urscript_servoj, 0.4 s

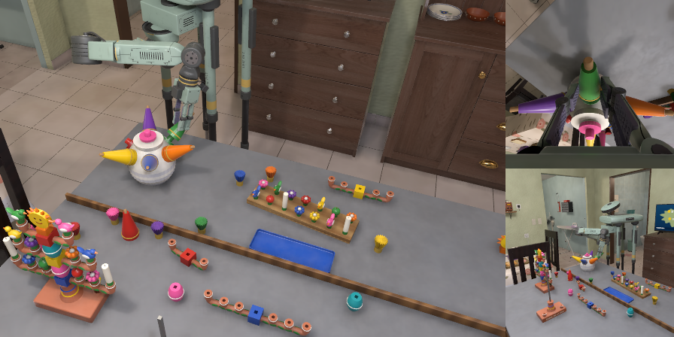R joints 2 111 -74 124 -74 104 -45, 444 314 171, 26 -8 -96, 20 98 -3, 36. Torso joints 609. Base. Camera 1292 1283 1085, -60 -45 -66, -63 78 3
servoj([0.0378, 1.9339, -1.2860, 2.1610, -1.2890, 1.8093, -0.7818])
rq_move(178)
set_torso([0.609])
set_base([0.000, 0.000, 0.0000])

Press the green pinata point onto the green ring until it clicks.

servoj([0.0518, 1.9240, -1.2963, 2.1595, -1.3094, 1.8057, -0.8039])
rq_move(184)
set_base([0.000, 0.000, 0.0001])
